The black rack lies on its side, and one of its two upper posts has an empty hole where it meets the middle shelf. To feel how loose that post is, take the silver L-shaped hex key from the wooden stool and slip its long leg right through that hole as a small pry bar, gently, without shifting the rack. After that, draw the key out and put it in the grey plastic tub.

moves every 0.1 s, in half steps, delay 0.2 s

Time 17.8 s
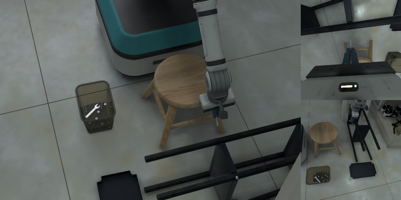C556 R558871493516599503402516486003e534753557

R383512546488558493500
R380512546486558497500
R378512547487558501500
R376512548489558505500
R375514549493560507500
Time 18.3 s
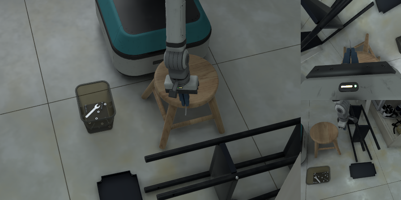C556 R531874504518597485407522528003e517739562

R375514549495560508500
R376514551496558509500
R374514552499558510500
R375516553499558510500
R376520555501558509500
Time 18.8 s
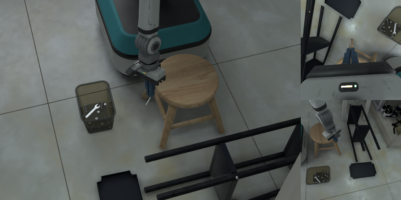C556 R499877516501597475431519570003e502735565

R382528554503552508500
R388540552507546507500
R401556549510536508500
R410572545512526507500
R420584542514516503500
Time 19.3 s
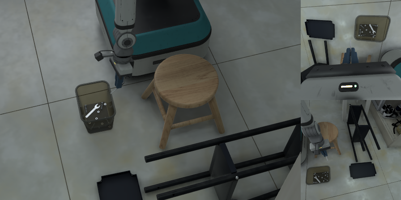C556 R470885529485597481466513593003e486740565

R428592539514508500500
R440584533512504500500
R452570526510502501500
R466550517507502500500
R479534511506500498500
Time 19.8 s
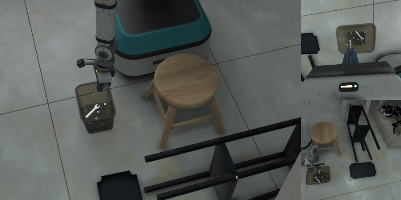C556 R453906538483598493474502597003e471758561

R489516505
hold
hold
hold
hold
R500518500
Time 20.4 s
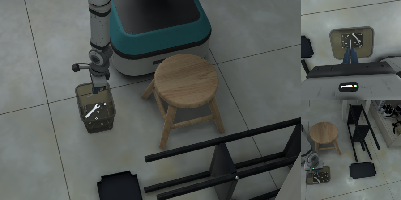C556 R450911540483599496474500597003e468763560

R498540501500502500500
R499564503
R499576503
R499588503500502500500
R497594502498504501500
